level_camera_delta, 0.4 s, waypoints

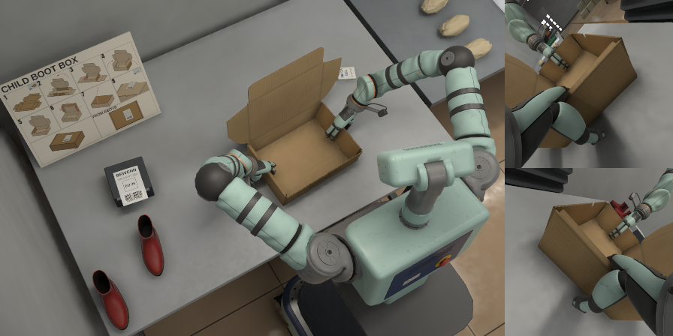R 343 1669 909, 5 100 3, -83 6 -55, 47, tips 13 16 104, 18 75 105, 3 75 105. L 81 1669 736, -4 100 -3, -83 -6 -56, 51, tips 13 -15 105, 18 -78 105, 4 -80 105. Base. Camera 1696, 3 91 42, 100 -3 0

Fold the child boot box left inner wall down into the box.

R501509500500500500454t503529491i499477498m500488499 L500508500500500500453t503472491i499525499m500513499
